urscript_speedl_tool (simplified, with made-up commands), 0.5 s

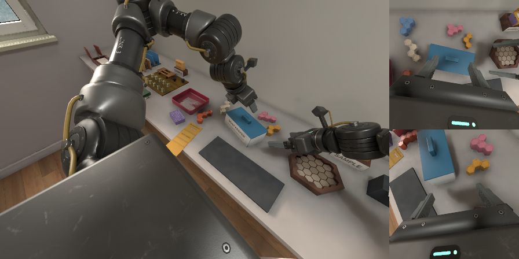R 336 422 323, -26 76 60, 92 0 39, 100. L 205 341 438, 56 78 27, 44 0 -90, 71. Base. Camera 522, 0 75 66, 100 0 0

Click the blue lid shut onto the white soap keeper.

right: speedl(in_tool([0.000, 0.000, 0.000, 0.00, 0.00, 0.00]), a=5)
right: rq_move(23)
left: speedl(in_tool([0.014, 0.000, -0.039, 0.00, 0.01, 0.00]), a=5)
left: rq_move(23)
set_base([0.000, 0.000, 0.000])
